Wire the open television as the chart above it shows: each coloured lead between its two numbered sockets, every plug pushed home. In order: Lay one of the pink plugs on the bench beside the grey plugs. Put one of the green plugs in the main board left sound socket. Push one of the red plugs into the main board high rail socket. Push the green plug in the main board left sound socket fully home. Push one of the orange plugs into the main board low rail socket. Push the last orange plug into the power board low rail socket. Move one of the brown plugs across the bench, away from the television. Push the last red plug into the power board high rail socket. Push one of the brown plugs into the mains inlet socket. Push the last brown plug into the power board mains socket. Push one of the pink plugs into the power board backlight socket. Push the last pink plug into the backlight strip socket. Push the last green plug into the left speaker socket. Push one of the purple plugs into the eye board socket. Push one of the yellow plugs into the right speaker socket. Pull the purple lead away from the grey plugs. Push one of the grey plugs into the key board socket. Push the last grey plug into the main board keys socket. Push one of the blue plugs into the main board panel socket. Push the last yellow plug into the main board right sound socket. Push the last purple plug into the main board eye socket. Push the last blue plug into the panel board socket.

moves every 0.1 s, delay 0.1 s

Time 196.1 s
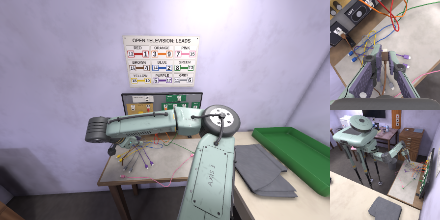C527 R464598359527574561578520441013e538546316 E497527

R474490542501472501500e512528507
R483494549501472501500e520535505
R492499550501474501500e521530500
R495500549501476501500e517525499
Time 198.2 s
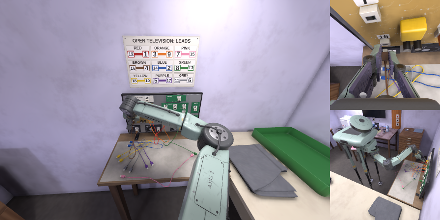C527 R450594401481573566598521505013e542565322 E497527

R500500506
R500500505
R500500504
R500500504
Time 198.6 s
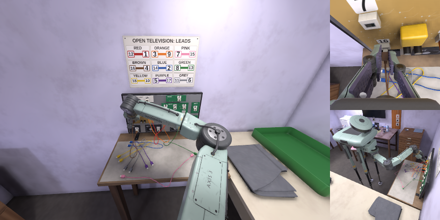C527 R450594403481573566598521505013e541566323 E497527

R500500504501500500500
R499501504503501500500
R499501505504501500500
R499501506505501500500e501498499
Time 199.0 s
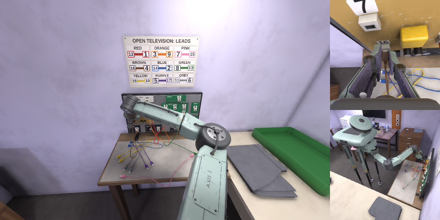C527 R450595404481572567598521505013e541566323 E497527

R500501506505501501500
R500501507
R500501508
R500501508502500500500
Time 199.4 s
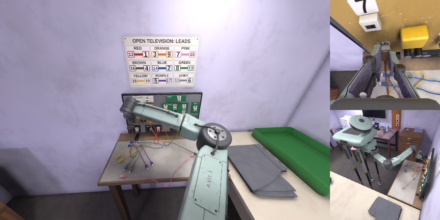C527 R450595405482569570598521505013e541566323 E497527

R500501508
R500502509
R499502509
R499503510
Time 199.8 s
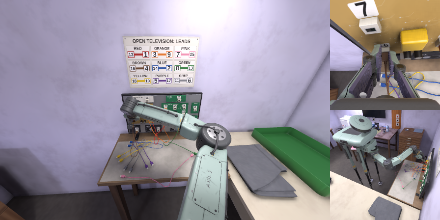C527 R450594406482569570598521505013e541566323 E497527

R499503511
R500502501500500500500
R500502501501500500500
hold
hold
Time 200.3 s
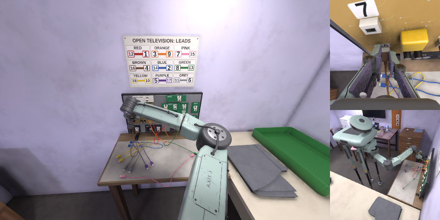C527 R450594405482569570598520506013e541566323 E497527

hold
hold
R500501500
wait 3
R500500500500500500510
R500500500499500500509
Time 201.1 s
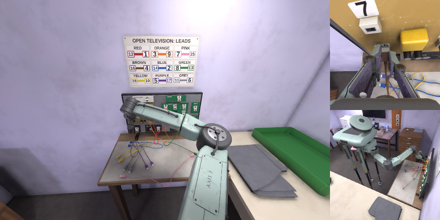C527 R450594405481569570598520506013e541566323 E497527

hold
R500500500500500500500
hold
R500500495
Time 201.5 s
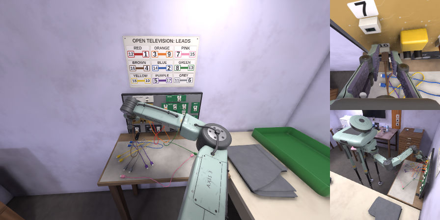C527 R450594405481569570598520506022e541566323 E497527

R501499488501501500500
R502496475
R503494462e516492489
R504493451500498500500e520491485
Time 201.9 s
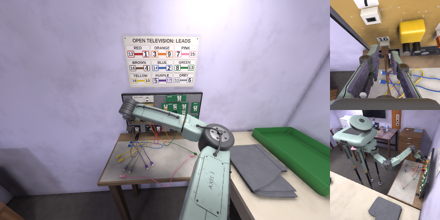C527 R450594400482568571598520505022e544566321 E497527

R505494446499495500500e525494482
R506500444498486500500e533504477
R507507445498476499500e541518472
R509514444497465499500e546533465
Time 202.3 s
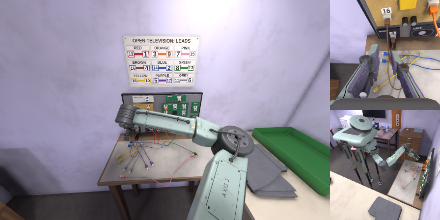C527 R452592378475568569597521514022e554564314 E497527

R508518446497458499500
R505522450498456499500
R499528455498456498500
R492537460498455498500
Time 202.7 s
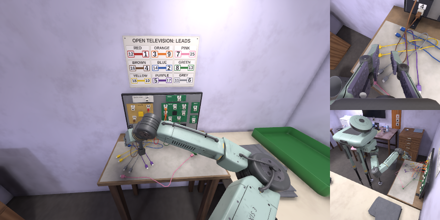C527 R455599356445571544576520562022e571581300 E497527

R488542466498456498500e492544505
R488544473498462498500e486536510
R490541479499471498500e487528509
R493531488499483498500
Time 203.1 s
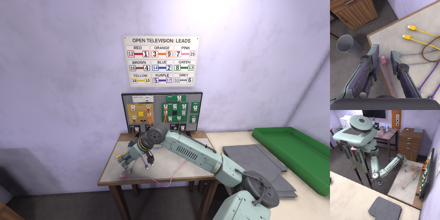C527 R452616341433574504527520594022e569600300 E497527

R497521494500492499500
R500509498
hold
hold
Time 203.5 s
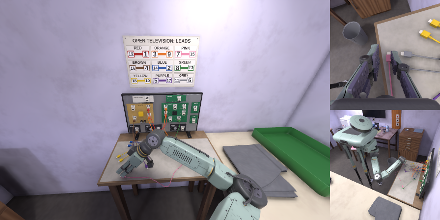C527 R450626337434574493512520597022e567606301 E497527

hold
R499511502499496499500
R499521503498493499500
R499523503
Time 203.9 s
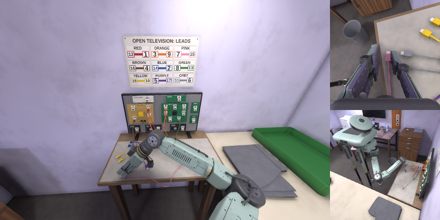C527 R450628338435575490509520597022e566606301 E497527

R499517501500498500500
R499509500
hold
R500501500
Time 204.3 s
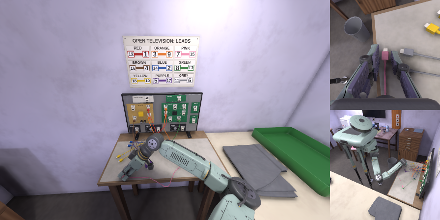C527 R449634339435575487505521598022e565611301 E497527

R500500499500499500478
hold
hold
hold
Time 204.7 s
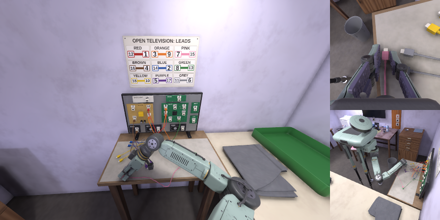C527 R449635338435575487505521598015e564611301 E497527

hold
hold
R500499500e501495501
R501492500
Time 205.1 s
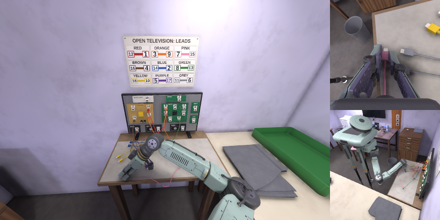C527 R449634338435575487505521598013e564611302 E497527

R502485500
R502481500
R502482500
R501489500
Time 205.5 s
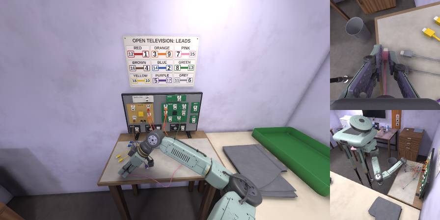C527 R450628338435575487505521598013e565607302 E497527

hold
hold
hold
R500492500500504500500
R500483500500508500500
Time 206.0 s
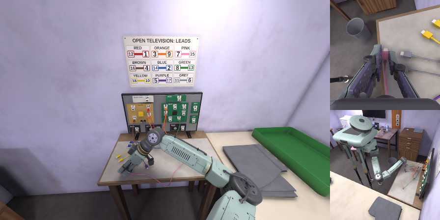C527 R450626338435575487505521598013e565606303 E497527

R498468499500509500500e506476501
R495457499500509500500
R493450499500507500500
R492448499500505501500e495468510
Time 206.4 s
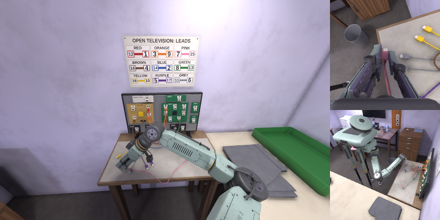C527 R449614338434575495517521596013e567597304 E497527

R492445500500507501500e495462509
R493444501500511501500e495457505
R495445503500515501500
R496444504501518501500
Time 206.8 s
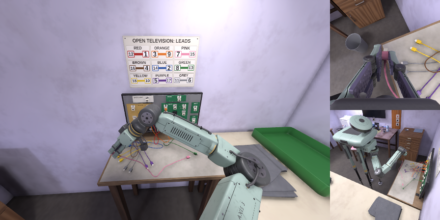C527 R446591338434575503528521594013e565581307 E497527

R497445504501519501500e496450492
R496444504501520501500e494446489
R497448506501519501500e490450489
R497452509501519501500e488455489
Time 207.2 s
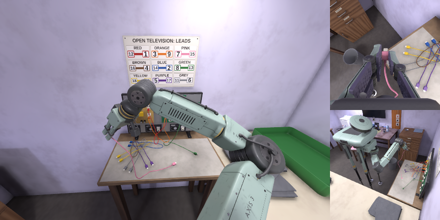C527 R445568340437574522552520583013e563560304 E497527

R501469518501519500500e488474498
R504485528501520500500e487493509
R507504539501520501500e491506513
R510516546501520500500
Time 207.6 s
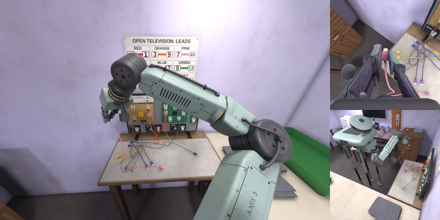C527 R445553347445574539573519565013e557548304 E497527

R511523549501519500500e494506509
R509525549502519500500e491510513
R507527548502520500500e488507513
R506528548501520499500e485500512
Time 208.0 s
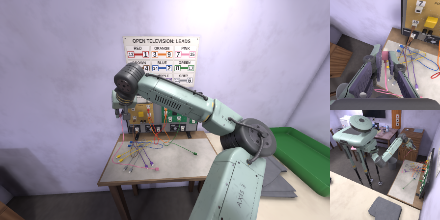C527 R449561366458573554588519543013e554552309 E497527

R505526546501518499500e483500513
R504524545502516499500e480512520
R502519541501512499500e481516520
R500513535501507500500e484510514
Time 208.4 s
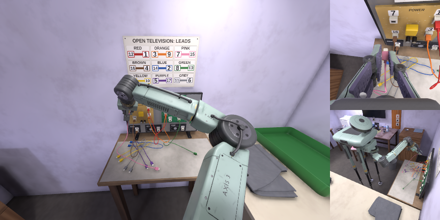C527 R451572386474573564597518518013e547554315 E497527

R500506524501503500500
R500502514
R500501507
hold
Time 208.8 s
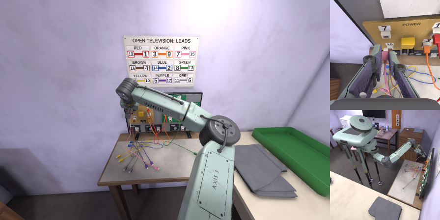C527 R451575397479572566598518512013e542556319 E497527

hold
hold
hold
hold
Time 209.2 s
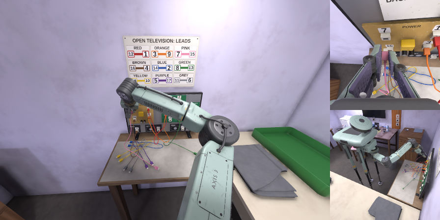C527 R451575398479572566598518512013e542557319 E497527

hold
hold
hold
hold
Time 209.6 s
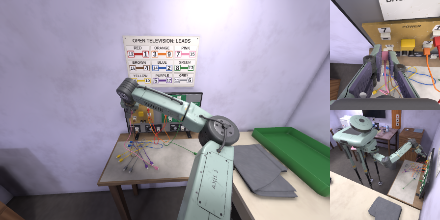C527 R451575398479572566598518512013e542557319 E497527

hold
hold
hold
hold
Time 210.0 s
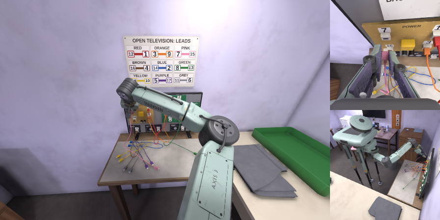C527 R451575398479572566598518512013e542557319 E497527

hold
hold
hold
R499499504
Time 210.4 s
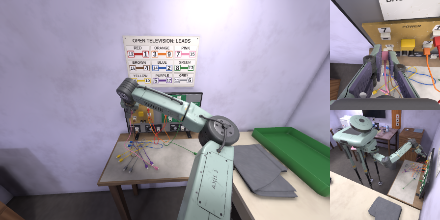C527 R451575398479572566598518512013e542557319 E497527

R498498508499500501500
R498499509
R499500508
R500500507
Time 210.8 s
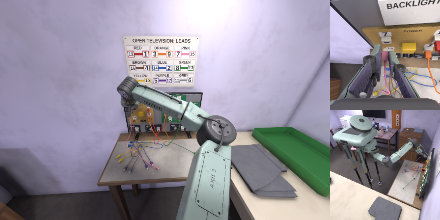C527 R450574400478573565597519512013e540557320 E497527

R500500506
R500500505
R500500504
R500500503
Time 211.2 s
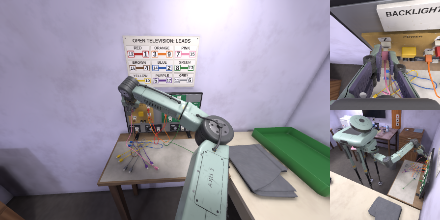C527 R450575403478573565597519512013e539558321 E497527

R500500503
R500500503
hold
R500500502
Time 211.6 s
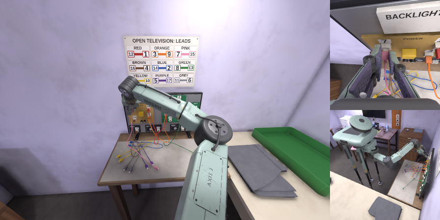C527 R450575404478573565597519512013e538558322 E497527

hold
hold
R500500503
R500500504501500501500
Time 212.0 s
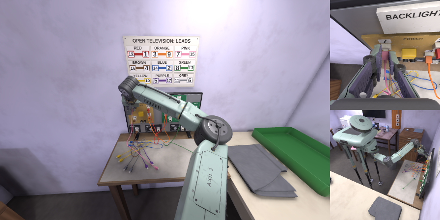C527 R450575404478573565597519512013e538558322 E497527

R500501505503500501500
R500501505505501501500
R499501506505501501500
R499501507504501501500
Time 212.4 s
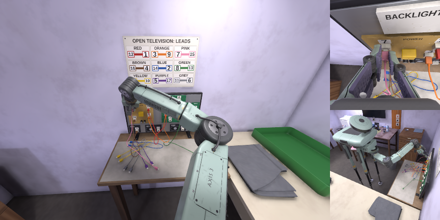C527 R450575404478571566597519512013e539558322 E497527

R499502508
R499502508503500500500
R499502508
R499502508
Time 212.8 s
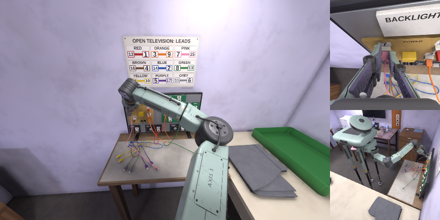C527 R450574405478569569597519512013e539559322 E497527

R499502509
R499503510
hold
R499503510
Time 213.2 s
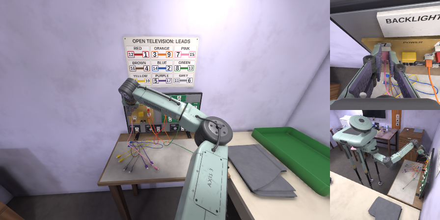C527 R450574405478570568597519512013e539559322 E497527

Re499499500
hold
R499503510
R499503509501501501500
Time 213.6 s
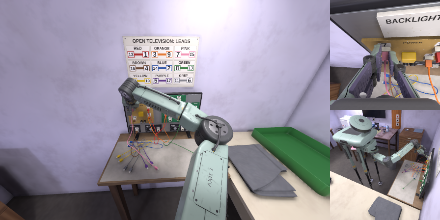C527 R450574406478570568597519512013e539558322 E497527

R499502506500500501500
R500502504499500500500
R500502503500500500500
R500502502
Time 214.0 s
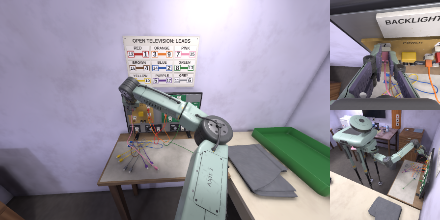C527 R450574405478571567597519512013e538558322 E497527

hold
hold
R500501500
hold
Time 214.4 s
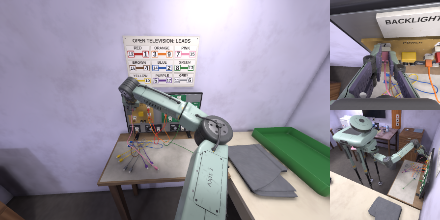C527 R450574405478571567597519512013e539558322 E497527

hold
hold
R500500501499500500510
R500500501499500500509
hold
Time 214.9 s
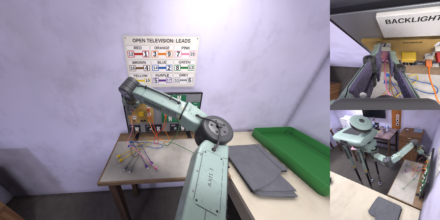C527 R450574405478571567597519512014e539558322 E497527

hold
R500500498500500500524
R501499494
R502498486501500500500
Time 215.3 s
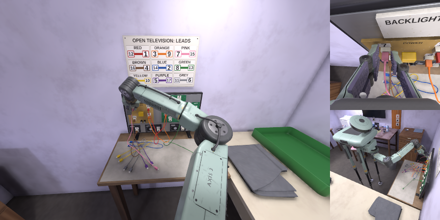C527 R450574405478571567597519512022e539558322 E497527

R503495474
R505492463e517492487
R506490455499499500500e519489484
R508491453498495500500e522494483
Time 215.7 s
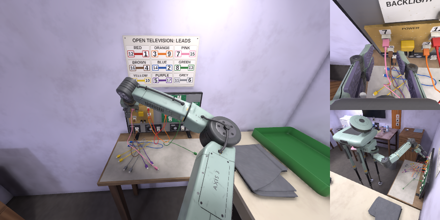C527 R451572395478570568597519512046e544556318 E497527

R510494458498488499500
R514500464497479498500
R515505472495469497500
R516508478494462496500
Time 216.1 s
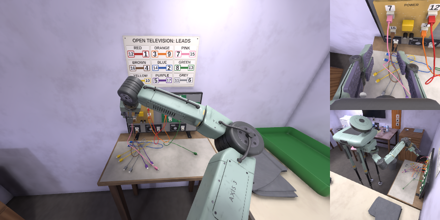C527 R455570377468572562594518528046e555558311 E497527

R515509482495459495500e513536498
R515509482496459494500e505530502
R515509481497459494500e497525507
R515510481498458494500e492519510
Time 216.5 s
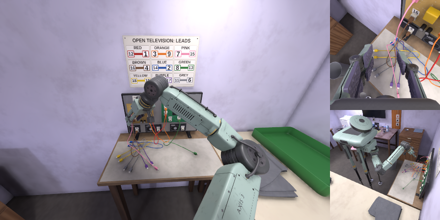C527 R462573368447578532566515573046e561573310 E497527

R514510481499457494500e489512511
R514510480500458493500
R513510479501458493500e490496508
R513511480502459494500e496478501
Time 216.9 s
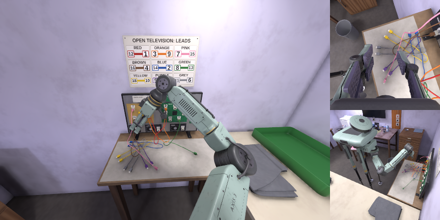C527 R468577360446584497514512598046e557579314 E497527

R513512481503459494500e499467496
R513515484503459494500e497463495
R511519490504460495500e493465497
R511523494505459496500e490470499
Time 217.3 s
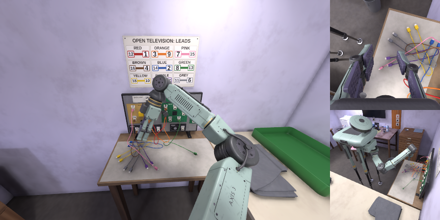C527 R474583352463589473457510590046e556568313 E497527

R510526496506458497500e490480501
R510526496506459498500e491486502
R510527496507459499500e494493502
R511527497507460500500e497495500
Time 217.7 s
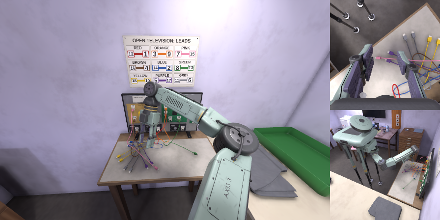C527 R478594350487592464414507550046e552559313 E497527

R511527497507459501500e500498499
R512526497507459501500e504497496
R512526497507460502500e508503495
R512526498506460504500e512512495
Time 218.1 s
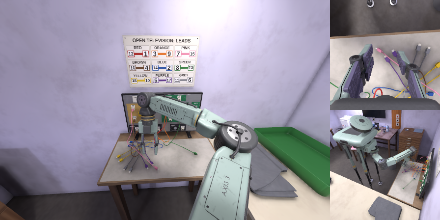C527 R483605348506596472400504493046e552558313 E497527

R512527498505460505500e515520495
R511527499504463505500e516522494
R509528499503469504500
R507525499502479503500
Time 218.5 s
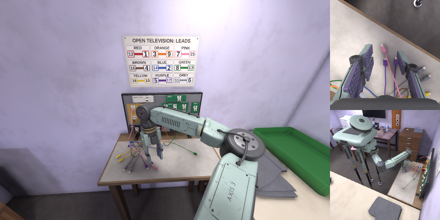C527 R488617348513598485420501440046e558565311 E497527

R504520499501489502500
R501512500
R500506500500499500500
hold
